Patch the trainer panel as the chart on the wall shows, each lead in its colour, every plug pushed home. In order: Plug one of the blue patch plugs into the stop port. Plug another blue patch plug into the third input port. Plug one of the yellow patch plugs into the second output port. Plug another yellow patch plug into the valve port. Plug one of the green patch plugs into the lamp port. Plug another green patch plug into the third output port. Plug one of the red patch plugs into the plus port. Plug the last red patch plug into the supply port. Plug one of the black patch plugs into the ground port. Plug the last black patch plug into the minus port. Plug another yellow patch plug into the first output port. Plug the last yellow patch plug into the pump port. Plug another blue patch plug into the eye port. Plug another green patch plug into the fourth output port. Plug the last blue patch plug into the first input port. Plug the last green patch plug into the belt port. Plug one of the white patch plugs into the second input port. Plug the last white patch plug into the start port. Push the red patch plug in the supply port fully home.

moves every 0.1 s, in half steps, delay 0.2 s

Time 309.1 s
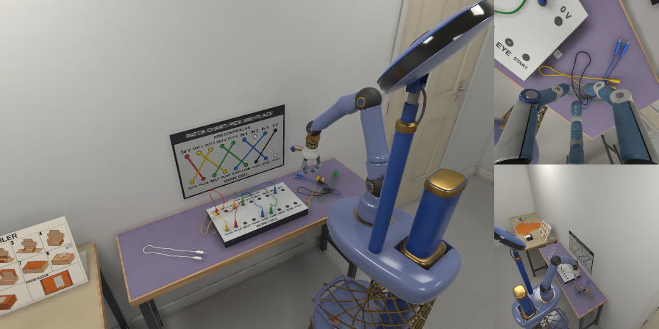C535 R564746584496600508571497570026t500479647i519511647m482510646e607630532

R590514502506552521500
R582518503506550530500
R573524512505546536500e564502508
R566528521502540539500e581512529
R560534517497538544500
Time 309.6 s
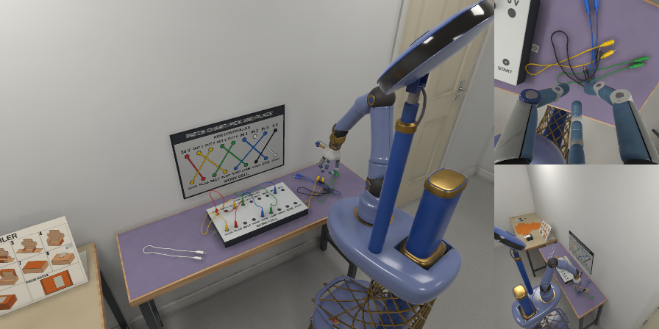C535 R590749585483598512596514524026t500479647i519511647m482511646e618627527

R553542507494536546500
R540552495489532546500
R528564488487528545500
R511574490488520533500
R501576497490512521500
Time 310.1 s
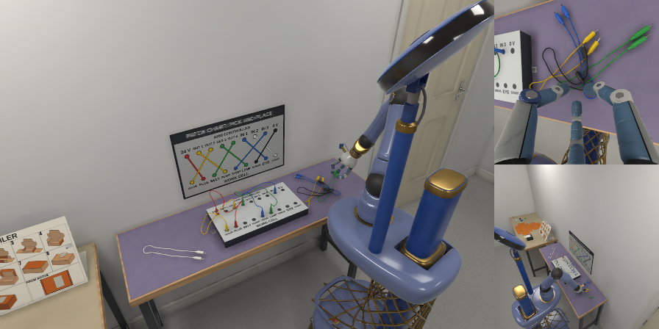C535 R603757589456588519588546493026t500479647i519511647m482511646e645635537

R496560502494506510500
R496540500
R497520499
hold
hold
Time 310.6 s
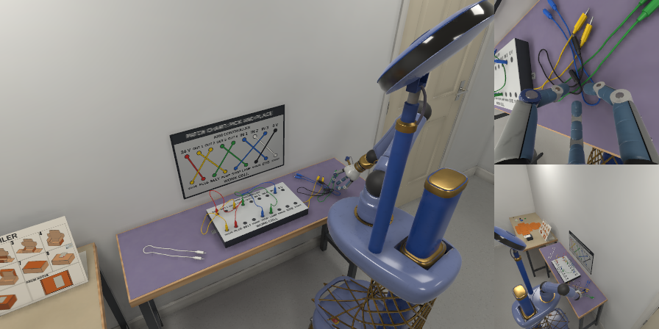C535 R604774587440578518574563477026t500479647i519511647m482511646e666654548

hold
hold
R478506509498506496500
R454514516498512492500
R450524516497514490500
R462530513498514492500
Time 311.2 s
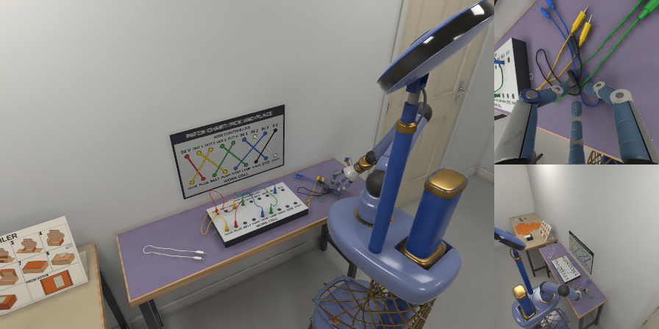C535 R603776588441578519574562475026t500479647i519511647m482511646e667656549

R475530508
R487524506
R495516503500502500500
hold
Rm499500501
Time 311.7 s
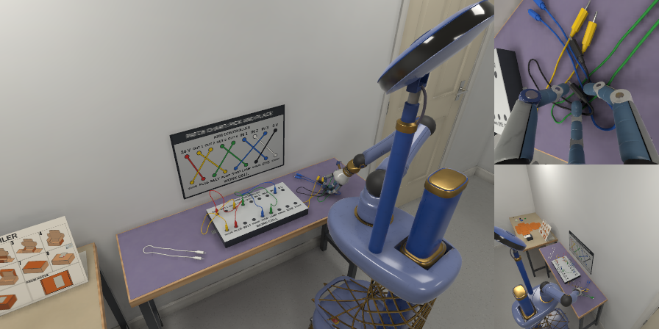C535 R594784591447582522575558468026t500479647i518510646m482510646e679674552

R498500501i501501501
Rm499501501
Ri501502501
hold
hold
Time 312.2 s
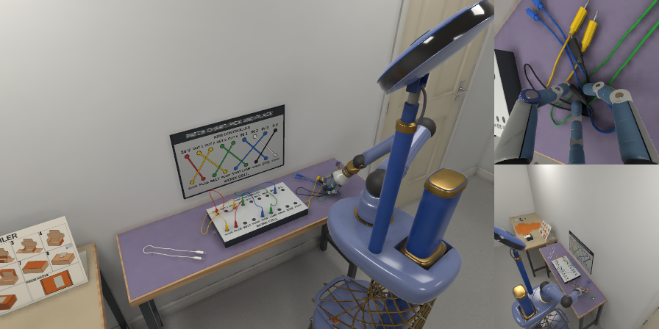C535 R594784591447582523575558467025t500479647i518510646m482510646e679676552

Ri502502501m498501501
R499502498t500505500i497498500m504498500
R498504496m504497500
R498506496t500505500i496498500m504497500
R499506498t500505500i495498500m504497500
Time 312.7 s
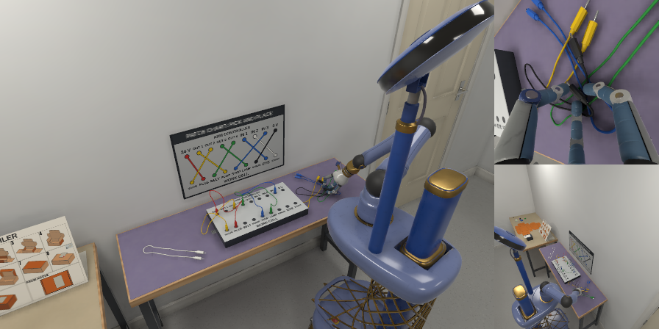C535 R594784591447582523575558467025t500479647i518510646m483510647e679676552

R498506501t500505500i494499500m505498500
Ri495501500m505498500
R496506502t500503498i492499497m506498497
Rt500506497i488497495m510496495
R496500500
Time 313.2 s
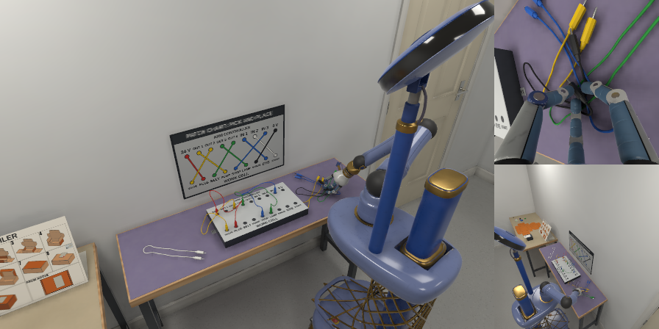C535 R594785590447582523575557467016t500487647i518507648m486507648e680677552

R496488500
R498476501i490497496m507497497
R500466500t500502500i493498498m505498499
R500452500t500501500
R499438498m505499498
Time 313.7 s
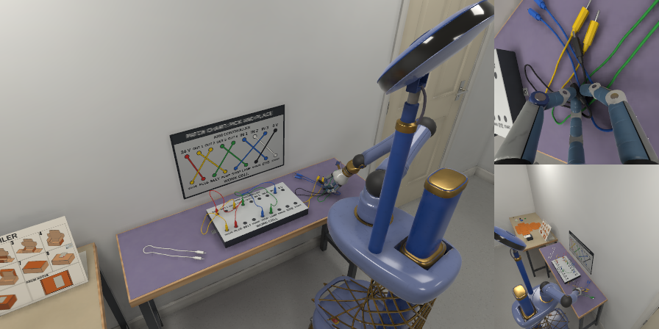C535 R593783591447582523575557467008t500491645i514506646m489505646e679674552

R500444500t500502499i492497497m506498497
R498470501t500503498i491497496m507498496
Rt500503499i492497496m506498497
Rt500502499
Ri493497497
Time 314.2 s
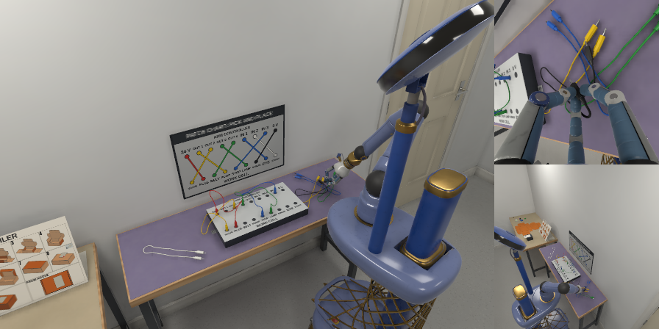C535 R593771591447582523575557467008t500490645i514506647m489505646e663652548

R500500500
hold
R500494500
R500462500
R496422502503498496500
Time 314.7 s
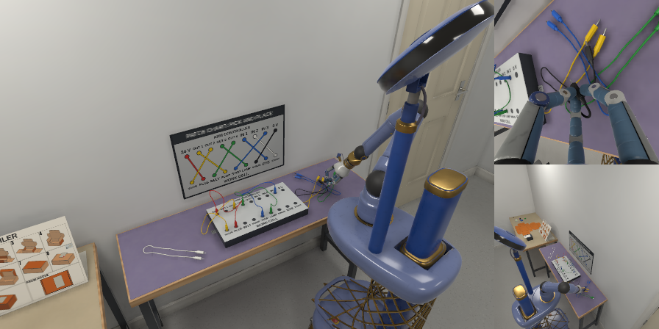C535 R593771591447582523575558467008t500491645i514506647m489505646e663652549

R483392506509488487500
R473386509514476475500t500503499i491497496m507498497
R462404504516466465500i491496496
R452430493513462460500t500504498i490496495m508497496
R445454488513458460500
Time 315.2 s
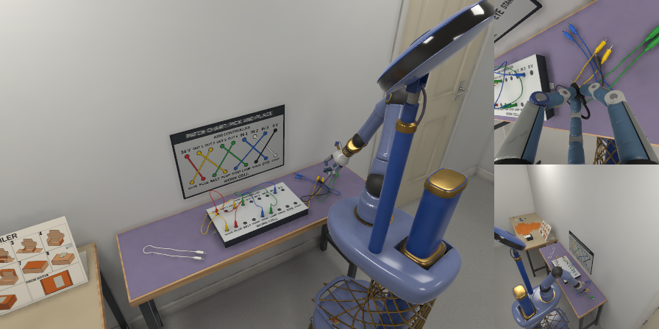C535 R591751592453585524582552477008t500491645i514506647m489505646e634630533

R440466488510456462500i491496496
R436476489506452463500t500502499i492497496m507498497
R431484492504450464500t500501500i493497497m506499498
R425492493504448469500
R423496494507444474500
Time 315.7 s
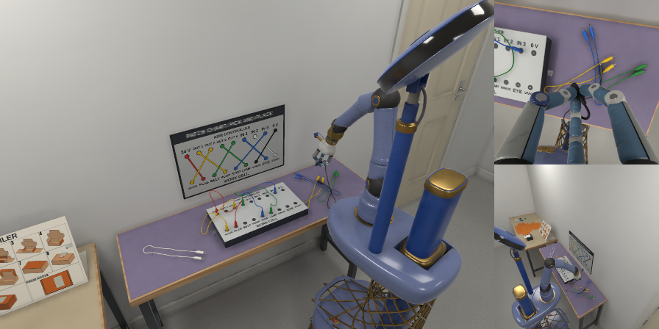C535 R577739589476595519596521517008t500491645i513506647m489504646e617625521

R422502492510444479500t500502499m506498497
R423506489512444483500
R423510489517444485500
R426514490521444485500e468512516
R430518490528448484500e461512511
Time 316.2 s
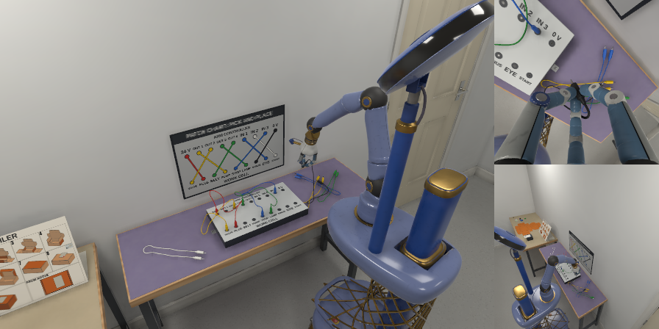C535 R558738586490598519578496562008t500491646i514506647m489504646e608628528

R436524489531450482500
R440530488532452479500
R445536489535454476500
R453546492535458471500
R462558492532462470500
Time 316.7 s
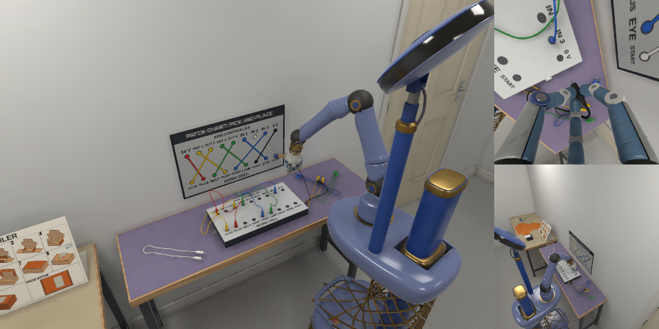C535 R540744584493592537539468586008t500491645i514506647m489504646e596631530

R475572495525470474500
R485576496519480479500
R493564499510490488500
R500546500e470530515
R504524500
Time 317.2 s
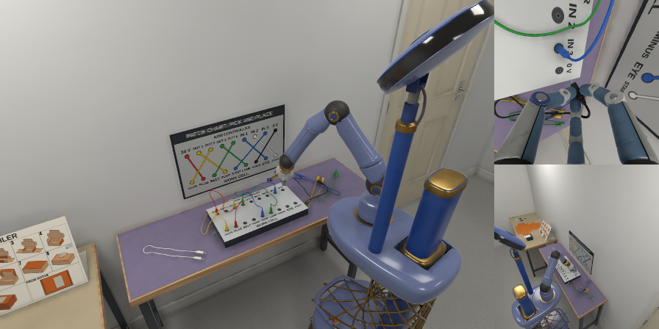C535 R531758583498583556503444583008t500491645i514506647m489504646e575642530

Rt500501499i494498497m505499498
R500500500
hold
Ri493497497m506499498
Rt500502500i492497497
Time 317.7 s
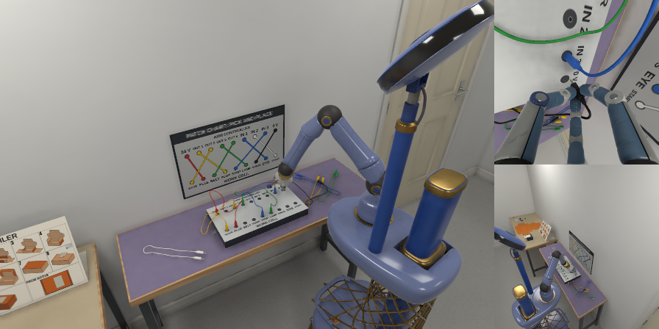C535 R531766583499581559499441581008t500491645i514506647m489504646e571646532

hold
Rt500502499m506498497
R502500499t500502499i493498497m506499497
R503502501501500493500
R504504500500500487500t500501500m505499498
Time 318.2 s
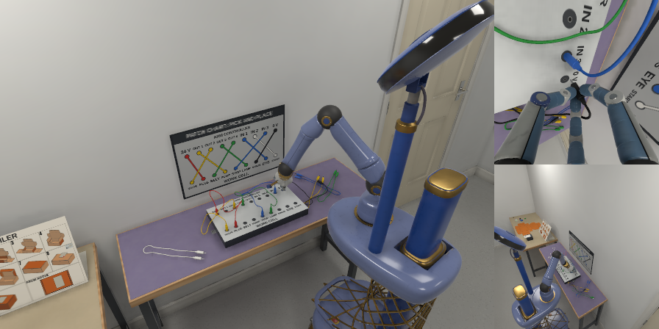C535 R531766583499581559499441581008t500491646i514506647m489504647e571646532

R504506498499500485500
R504506498498500487500
R504504498498500492500i494498497
R502504499i495498498m504500499
Rt500500499
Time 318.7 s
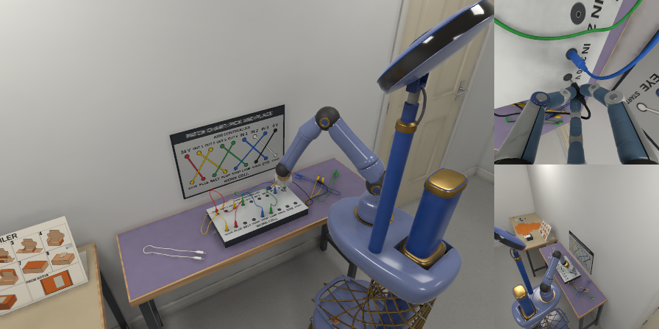C535 R532767583507581558494442581008t500491646i513507647m489504647e569648533

Rt500499500i496499498m503500499
hold
Rt500501500i495498498m505499498
Rt500502499i493497497m506498497
hold
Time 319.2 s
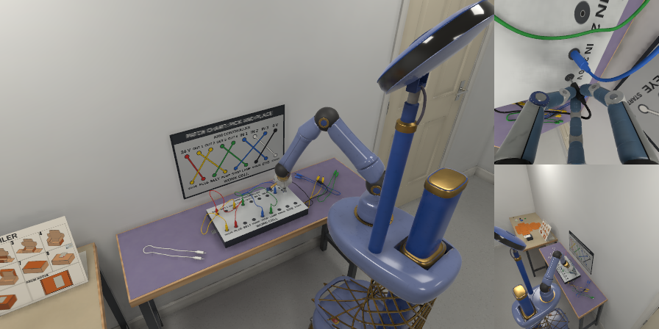C535 R532768583508581558493442581009t500490646i514507647m488505647e569648533

hold
hold
hold
R498502501
R498504501
R500506500
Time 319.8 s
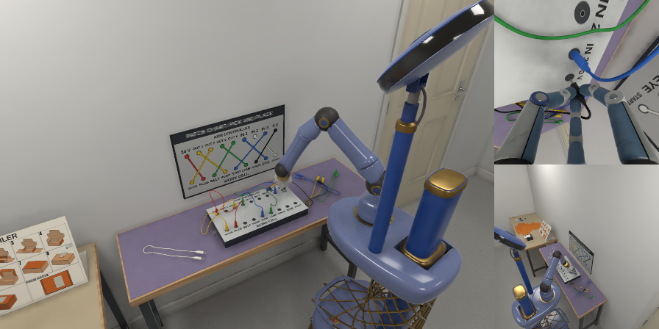C535 R532768583508581558493442581008t500491645i514506647m489504647e569648533

R502506499
R502506499
R500506500
hold
hold
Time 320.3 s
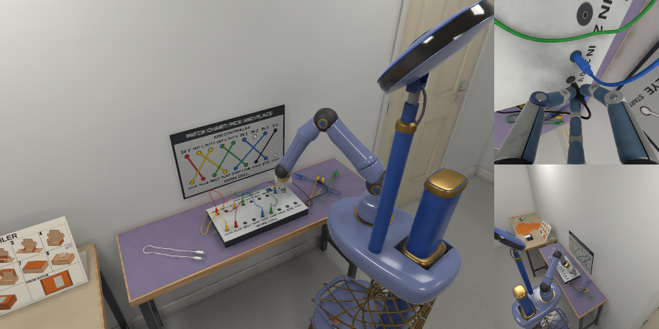C535 R532769583508581558493442581008t500491645i514506647m489504647e568649534

hold
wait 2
R500502500
R500506500
R500508500
R501508502t500502500
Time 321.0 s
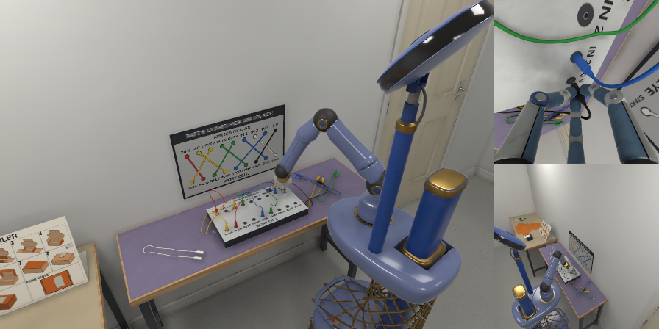C535 R532770583508581558493442581008t500491645i513507647m489504647e568650534

R501508502i492496496m507498497
Rt500503499m508498497
R500502500t500502499m507498497
Rt500501500i494497498m506499498
Rt500499500m505499498
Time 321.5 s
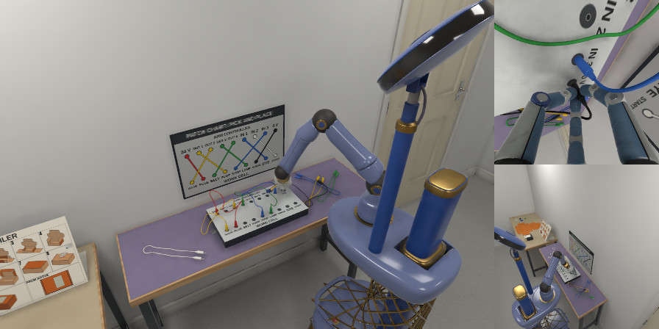C535 R532771583508581558493442581007t500492645i513507647m489504647e567651534

Rt500497500i497498498m503501498
Rt500492501i501501499m498503500
Rt500490501i503503499m495505500
Rt500492501i504503499m495505500
Ri503502500m495504500
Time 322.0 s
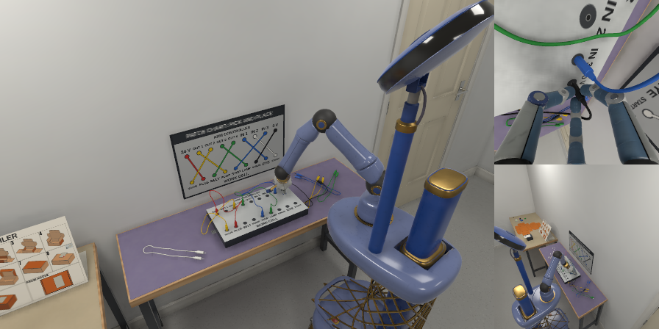C535 R532771583508581558493442581013t500487646i514508647m487506647e567651534

Rt500498500m497502500
Rm499501500
R500498500498504501500
R500492504482522509500
R498486510464540518500
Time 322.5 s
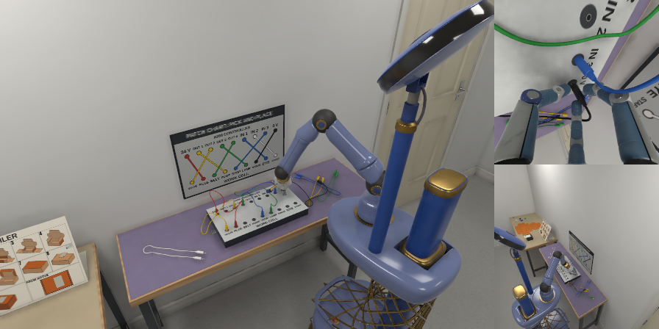C535 R532771583508581558493442582024t500480646i517510647m483510646e567651534

R498482514450552525500
R496480515446558527500
R496482513451554527500e572514576
R496484511456546524500
R499488507466532517500
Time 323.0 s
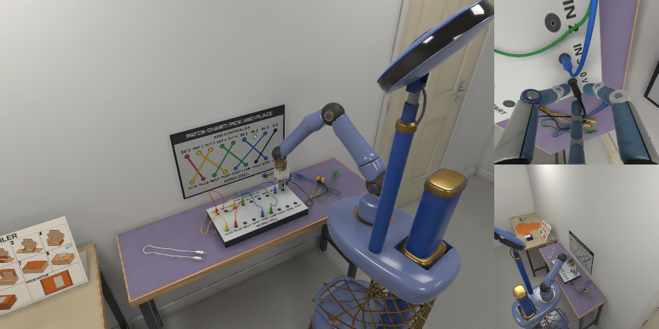C535 R531768584509597522536476590024t500480646i517510647m483510646e578650546

R500492504477522512500
R499498503
hold
R500498500
hold
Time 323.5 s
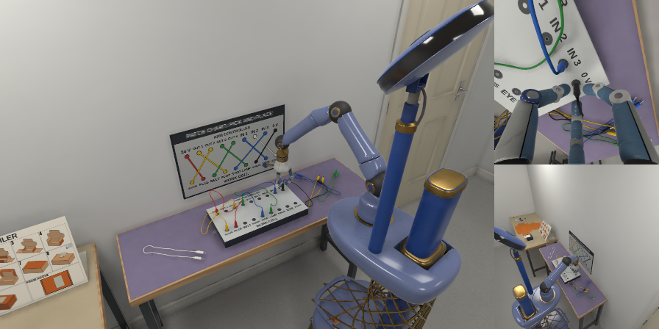C535 R530766585500600500556500583024t500480646i517510647m483510646e588653557

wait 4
R505504502
R510506502
R510504502
hold
hold
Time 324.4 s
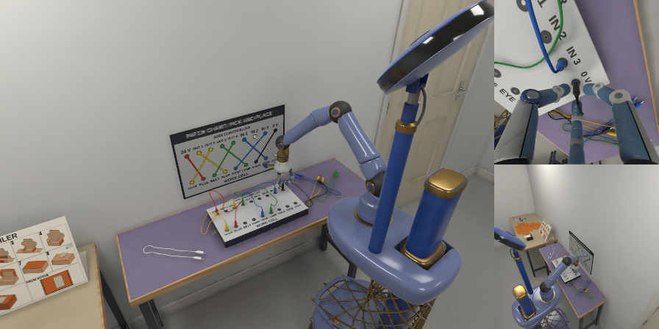C535 R531767585500600500556500583024t500480646i517510647m483510646e589653557

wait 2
R500498500t500505500i496497500m504498500
hold
Ri495497500m504498500
Rt500505500i495497500m504497500
Ri495498500m504497500
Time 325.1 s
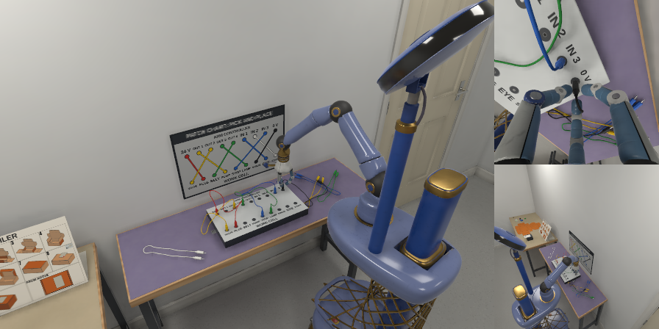C535 R532767585500600500556500583017t500484646i514508647m486509646e589653557

Rt500504500i495497500m504497500
R500500500t500505500i495497500m505498500
R500502500t500499500i497498500m505498500
R499504498t500499500i500500499m505498500
R499508498m505497500
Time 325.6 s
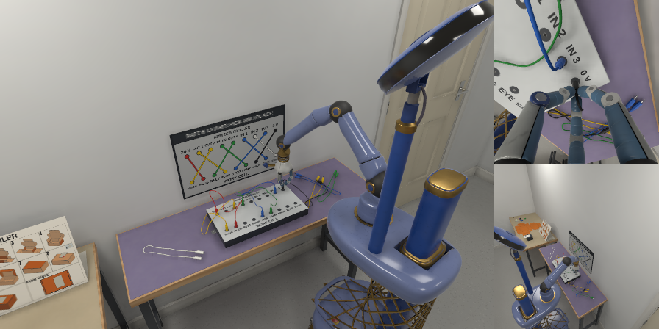C535 R532766585500600500556500583005t500489647i509506648m491505647e589653557

R499512498t500506498i493496497m505497497
R499514498t500508497i490494495m506496495
R499518498
R500522500
R502518499
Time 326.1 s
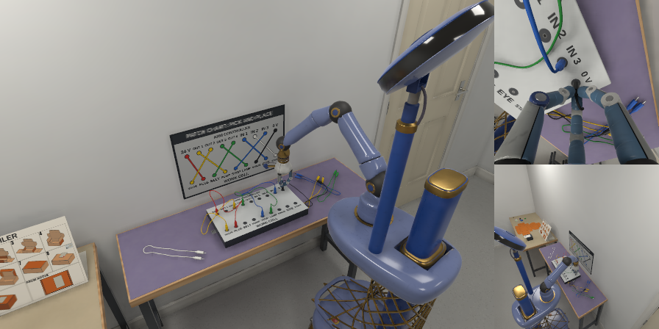C535 R532768585500600501556500583003t500489647i508505647m494504646e588654557

hold
hold
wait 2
R500508500t500505497i493495496m505497497
R500504500t500499499i500499498m498501499
R500502500t500492500i508503500m491505501
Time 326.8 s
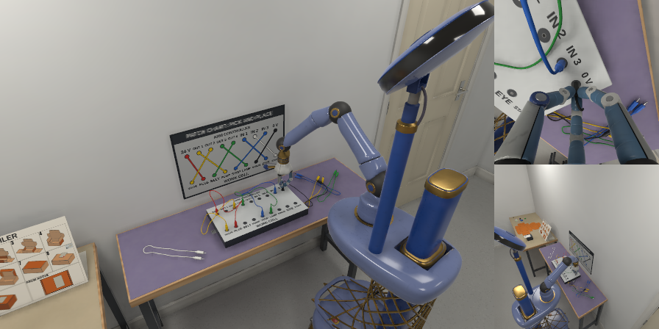C535 R532769585500600501556500583003t500489647i508506647m493504646e588654558

R500500500t500490500i511505500m489506501
R500496500t500490501i511505501m489506502
R502490499t500496500i506503500m494504500
R502480499i502501500m498502500
R500468500
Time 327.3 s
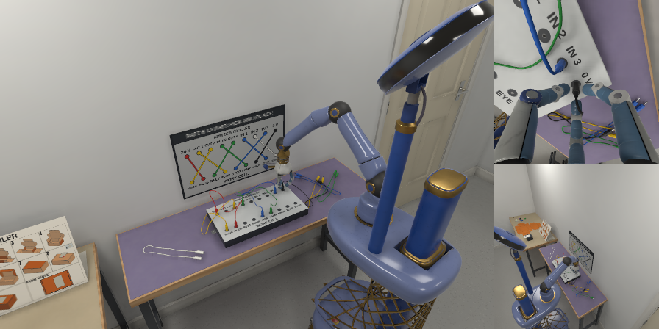C535 R532768585500600500556500583025t500478647i518510646m482510647e588654558

R500454500
R500442500498502501500
R500434500e522474487
R500434500e521476485
R500442500e514478484
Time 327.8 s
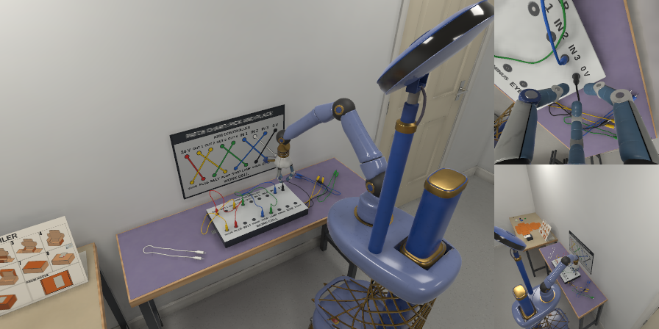C535 R532759585500600500556500583027t500478646i519510646m481511647e591649554

R500454500e511484486
R500474500e505492493
R500490500e502498499
hold
hold
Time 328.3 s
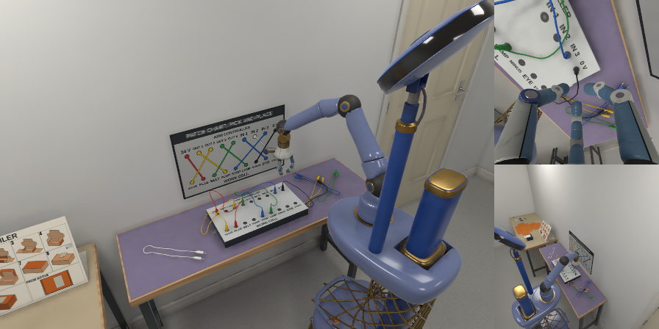C535 R532746585500600500557500582027t500478646i519510646m481511647e595644551

hold
B498504500
B495510500
B491517500
B488523500
B485529500
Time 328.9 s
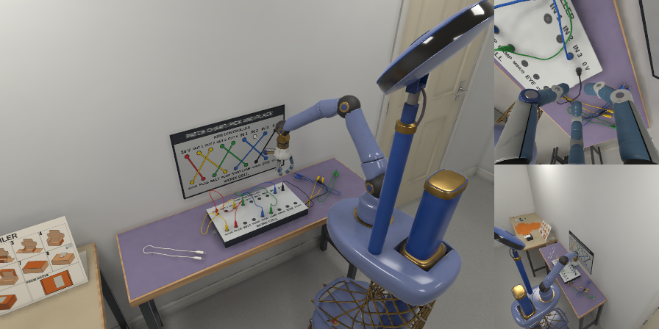C535 R530746582500600500557501582027t500478646i519510646m481511647e594644549

B482533500
B480537500
B479539500
B479540500
B479539500
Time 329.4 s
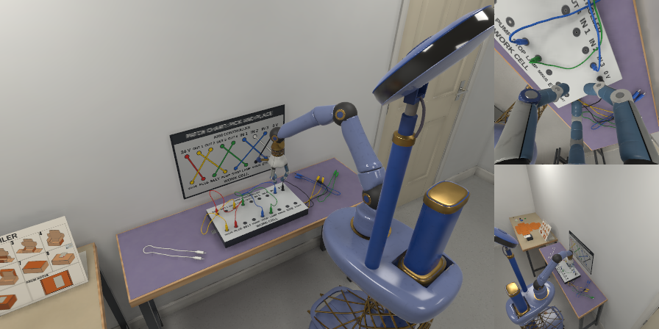C535 R523746567500600500557501582027t500478646i519510646m481511647e586644534

B480537499
B482533499
R501500502 B485528500
B488522500
B491516500
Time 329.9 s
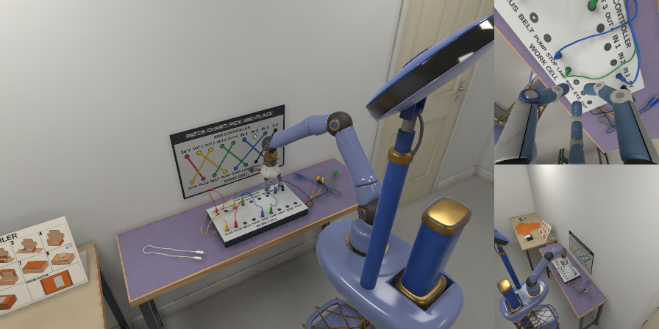C535 R512746546500600500557500582027t500478646i519510646m481511647e576644514

B495509500
hold
hold
hold
hold
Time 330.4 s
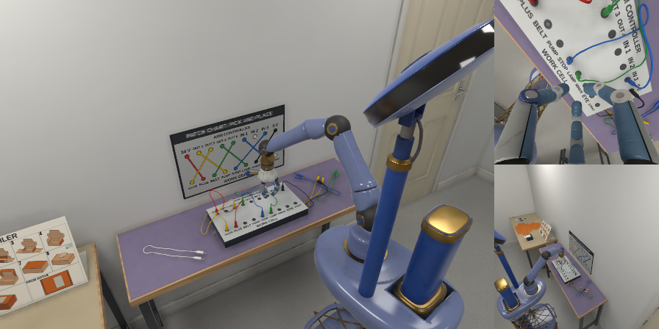C535 R509746540500600500557500582027t500478646i519510646m481511647e572644506

hold
hold
R531506518504514504500
R566510538509530509500
R594512554512546514500
R606510561513554516500
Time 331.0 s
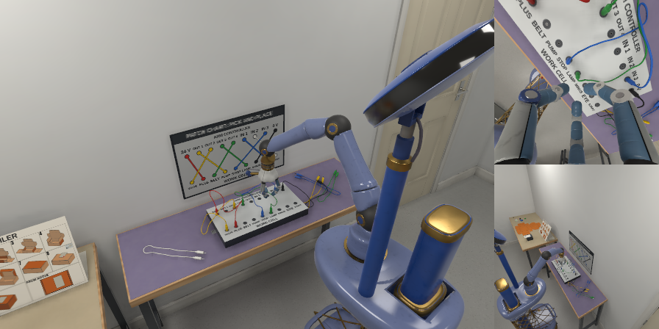C535 R511746542499600501560500580027t500478646i519510646m481511647e574643506

R615508565511556517500
R621504567506558517500e563484491
R623502568504558518500e564490499
R621502567503558519500e561496501
R620504565504556521500e560500504
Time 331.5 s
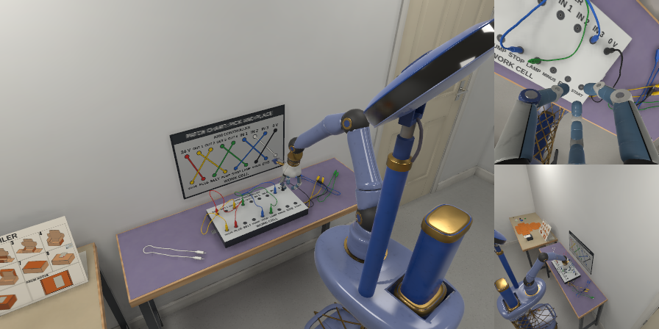C535 R538749558488598513590505544027t500478646i519510646m481511647e588637502

R618506566504556522500e564506506
R612506563504556525500e570512510
R606508559505554529500
R597512554507550532500
R589518552509548536500
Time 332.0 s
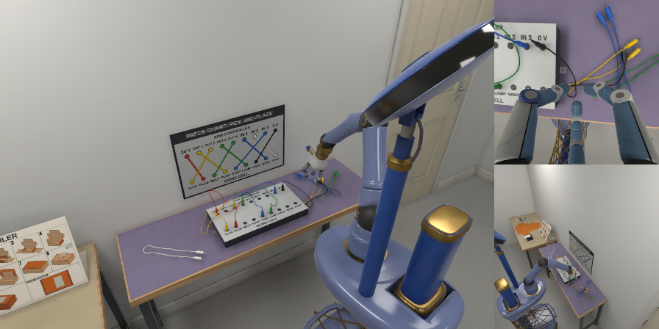C535 R569750576478594524597524494027t500478646i519510646m481511647e605638504

R578528548509546540500
R570538546509544545500
R557554543510540547500
R544568538509536545500
R524578530506528535500
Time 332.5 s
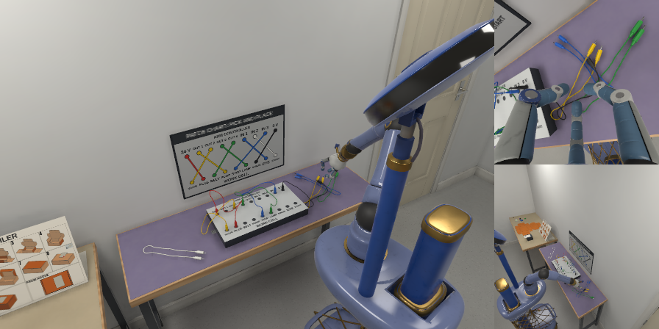C535 R591755590462582542572555458027t500478646i519510646m481511647e632649507

R507580523504518522500
R495566516504508512500
R493548508
R492526502
hold
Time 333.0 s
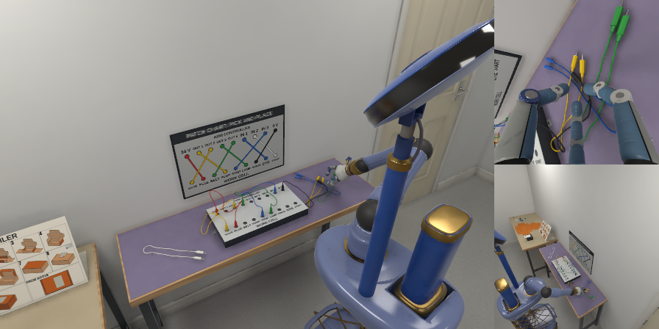C535 R597773599453569555545572448027t500479646i519510646m481511647e655677510

hold
hold
hold
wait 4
R482506513500512500500
R467514528500524500500
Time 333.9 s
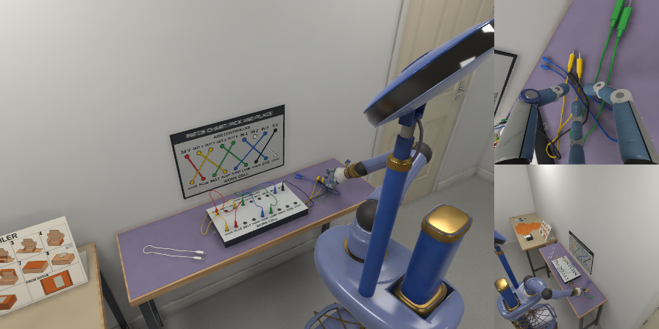C535 R596777599453569555545573448027t500479646i519510646m481511647e656680511

R463524530500530500500
R471530523500530500500e467518537
R480532514500520500500e478520527
R488528508e490524516
R497516504e497518508
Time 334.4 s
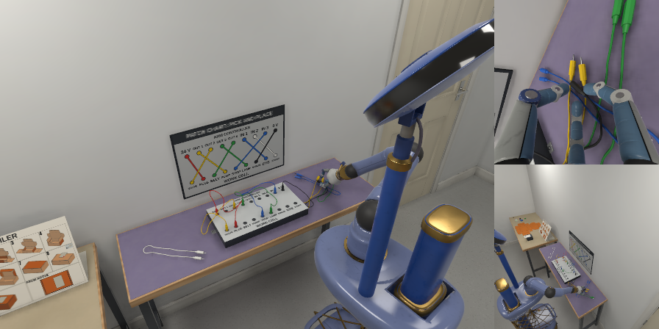C535 R590781605463569563534573440027t500479646i519510646m481511647e650684518

Re499506503
hold
hold
hold
R497502508t500505500i496498500m503500501
